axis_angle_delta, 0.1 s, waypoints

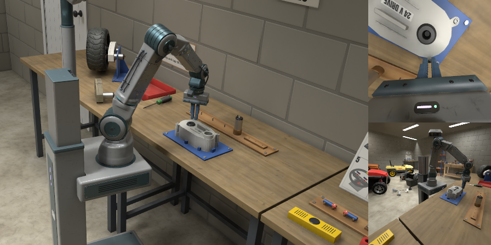R 472 71 82, 0 0 -100, -71 71 0, 8. Base. Camera -498 -1463 888, 47 78 -42, 87 -48 7

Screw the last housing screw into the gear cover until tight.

position: 0.0 -0.1 -0.1; rotation: 0.00 0.00 1.00 12.0; gripper: 1.8
base: 0.1 0.0 0.0
